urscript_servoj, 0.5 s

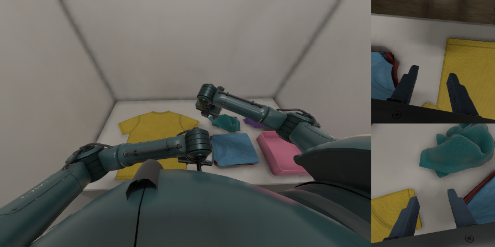R joints 50 39 -60 99 35 -98 93, 514 -252 910, 29 -30 -91, -72 -70 0, 45. L joints 53 -1 -85 107 45 -103 79, 286 -100 909, 17 -6 -98, 35 94 0, 45. Torso joints 459. Base. Head -14 50. Camera 104 -19 1382, 62 -16 -77, -24 -97 0
servoj([0.8692, 0.6735, -1.0555, 1.7252, 0.6154, -1.7116, 1.6283]) # right
rq_move(151) # right
servoj([0.9258, -0.0211, -1.4895, 1.8724, 0.7843, -1.7981, 1.3824]) # left
rq_move(150) # left
set_torso([0.459])
set_base([0.000, 0.000, 0.0000])
set_head([-0.2455, 0.8727])

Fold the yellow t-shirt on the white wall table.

servoj([0.8676, 0.6774, -1.0543, 1.7285, 0.6161, -1.7097, 1.6286]) # right
servoj([0.9261, -0.0239, -1.4925, 1.8725, 0.7799, -1.7986, 1.3851]) # left
set_base([0.006, 0.004, 0.1421])
